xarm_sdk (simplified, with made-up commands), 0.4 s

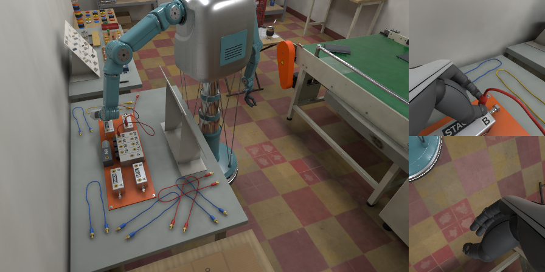R -21 -416 604, -68 -22 -70, 73 -11 -67, 25, tips 15 27 124, 21 67 125, 4 67 126. L 152 622 885, 55 -48 -69, -60 -80 8, 2, tips 11 -33 124, 16 -57 125, 7 -45 63. Base. Camera -1094 948 1795, 57 -48 -67, -63 -78 2
right.set_servo_cartesian([-21.0, -415.5, 603.9, -136.1, 13.6, 94.3])
right.set_gripper_position(221)
right.move_thumb(15.1, 26.8, 124.1)
right.move_index(21.1, 66.5, 125.2)
right.move_middle(4.2, 67.2, 125.6)
left.set_servo_cartesian([151.9, 622.3, 884.8, 173.5, -46.4, -31.9])
left.set_gripper_position(22)
left.move_thumb(11.4, -33.1, 123.6)
left.move_index(16.0, -56.6, 125.2)
left.move_middle(6.9, -44.6, 63.2)
base.move(0.0, 0.0, 0.0)

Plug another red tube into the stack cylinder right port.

right.set_servo_cartesian([-21.1, -415.8, 603.9, -136.1, 13.6, 94.3])
right.set_gripper_position(224)
right.move_thumb(15.2, 26.7, 124.2)
right.move_index(21.0, 66.7, 125.3)
right.move_middle(4.2, 67.4, 125.0)
left.set_servo_cartesian([151.2, 622.6, 884.7, 173.1, -46.1, -31.6])
left.set_gripper_position(5)
left.move_thumb(14.5, -42.8, 121.7)
left.move_index(17.2, -48.5, 122.4)
left.move_middle(6.9, -44.6, 63.0)
